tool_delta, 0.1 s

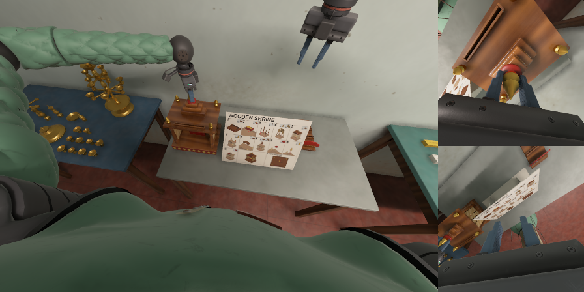R 283 260 469, 0 100 0, 85 0 -52, 36. L -135 482 564, 0 100 -1, -35 1 94, 30. Base. Head 9 59. Camera 1590, 0 86 51, 100 0 0

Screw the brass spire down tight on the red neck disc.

R500500500 L500500500500500554470 B500500500
